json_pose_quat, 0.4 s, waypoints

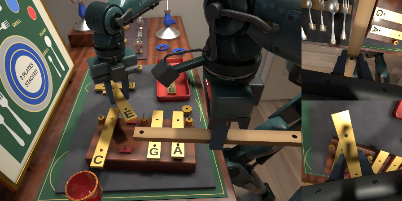R 567 -101 134, 1 -1 -100, -96 -27 -1, 30. L 412 150 217, 1 0 -100, -27 -96 0, 23. Base. Camera 543 380 504, -10 -76 -64, -98 17 -6
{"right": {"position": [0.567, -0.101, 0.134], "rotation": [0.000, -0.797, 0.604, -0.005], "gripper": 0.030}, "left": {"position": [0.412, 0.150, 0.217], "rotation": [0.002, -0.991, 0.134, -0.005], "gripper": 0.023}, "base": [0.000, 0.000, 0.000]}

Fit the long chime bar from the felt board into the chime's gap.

{"right": {"position": [0.559, -0.038, 0.122], "rotation": [0.001, -0.633, 0.774, -0.003], "gripper": 0.000}, "left": {"rotation": [0.001, -0.991, 0.134, -0.005], "gripper": 0.002}}
